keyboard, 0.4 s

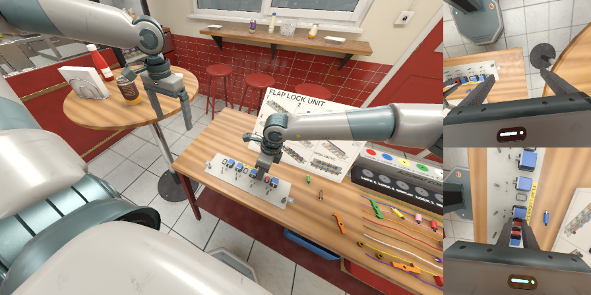R 166 545 332, 1 100 0, 48 0 88, 25. L -178 345 443, 0 100 0, -88 0 48, 128. Base. Camera 574, 0 75 67, 100 0 0

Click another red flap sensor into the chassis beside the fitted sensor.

R> d1 f16 s1 x25 L> s1
